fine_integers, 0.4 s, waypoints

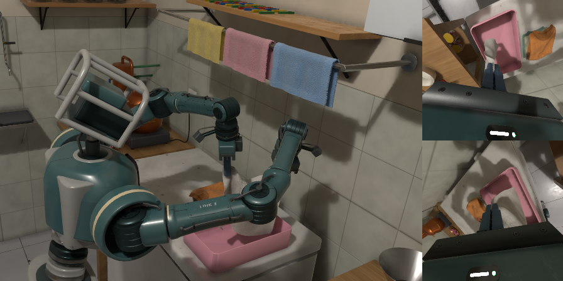R 611 -114 289, 21 36 -91, -32 -85 -41, 2. L 413 -88 331, 16 5 -99, 53 84 13, 2. Base. Camera -287 -1049 927, 51 77 -39, 85 -52 8
61069,-11426,28914,-26824,5080,-1972,177,41310,-8846,33082,8417,28806,1439,176,0,0,0

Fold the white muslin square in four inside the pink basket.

61807,-11099,29006,-27999,3319,-2420,183,40746,-9520,31524,5465,29968,1720,50,-1,11,1
